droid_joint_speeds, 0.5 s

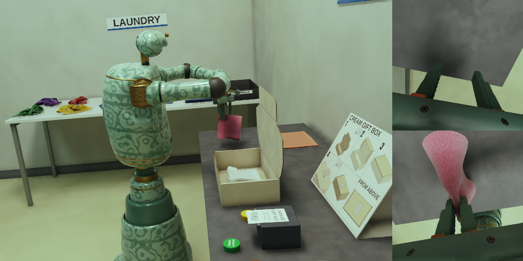R joints 97 7 -90 93 123 -104 120, 423 51 152, 0 7 -100, -2 -100 -7, 9. L joints 96 57 -96 109 119 -101 -7, 455 280 113, -1 -1 -100, -100 1 1, 50. Torso joints 338. Base. Camera 269 -1857 638, 1 96 -27, 100 -3 -8

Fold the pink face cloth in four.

[-0.15, 0.14, 0.08, 0.14, -0.21, 0.17, -0.09, 0.96, 0.00, 0.00, 0.00, 0.00, 0.00, 0.00, 0.00, 0.54, 0.000, 0.000, 0.000, 0.000]
